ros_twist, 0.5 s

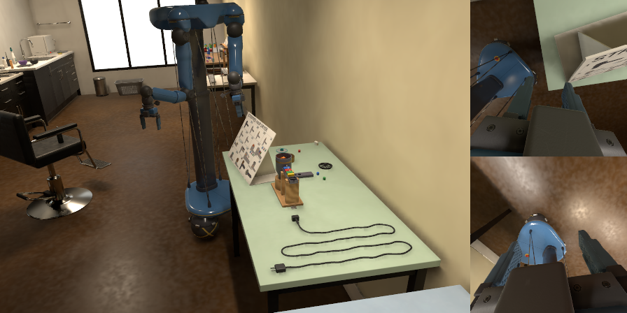R 135 -520 189, 0 0 -100, -82 -58 0, 94. L 465 -74 243, 13 8 -99, 65 -76 2, 48. Base. Camera 2134 -1403 886, -73 56 -40, 62 78 -5

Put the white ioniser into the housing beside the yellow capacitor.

right_twist: {linear: {x: 0.000, y: 0.000, z: 0.000}, angular: {x: 0.00, y: 0.00, z: 0.00}}
right_gripper: {position: 0.094}
left_twist: {linear: {x: 0.000, y: 0.000, z: 0.000}, angular: {x: 0.00, y: 0.00, z: 0.00}}
left_gripper: {position: 0.048}
cmd_vel: {linear: {x: 0.027, y: 0.025}, angular: {z: 0.000}}
